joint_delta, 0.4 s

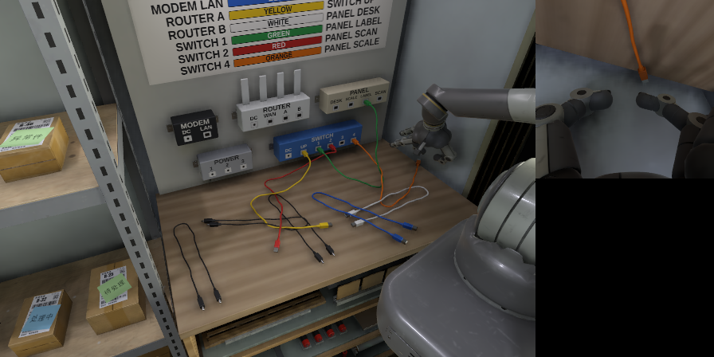R joints 90 88 73 88 -137 78 -22, 508 -570 67, 13 -44 -89, 99 13 8, 29, tips 0 -28 158, 30 125 157, 0 25 160, -30 125 157. Torso joints 885. Base. Camera 2 438 711, 68 -44 -59, -56 -82 -4

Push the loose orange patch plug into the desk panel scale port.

R436547492400495467488499t500500500i500500500m500500500r500500500 T495 B500500500
